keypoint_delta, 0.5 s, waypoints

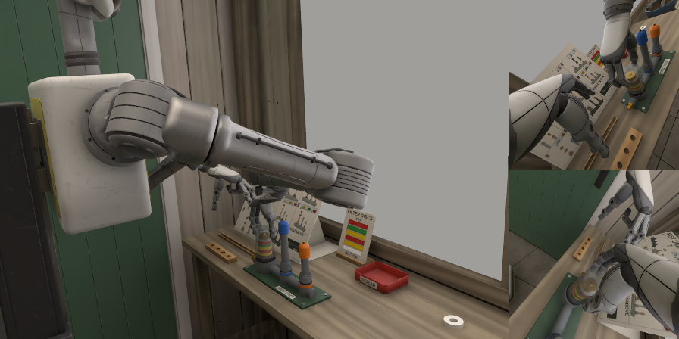R -3 454 1195, 0 100 -2, -51 2 86, 60, tips 12 13 134, 26 89 135, 7 89 136, -11 43 71. L -99 402 1318, 5 100 0, -100 5 -3, 104, tips 9 10 133, 26 -112 135, 6 -113 135, -11 -43 71. Base. Camera 585, -1 21 98, 100 7 0

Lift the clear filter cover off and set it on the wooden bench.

R500500499411501503587498506t500500500i500501500r500500500 L500500500500500499500500499t500500500i500500500r500500500 B500500500
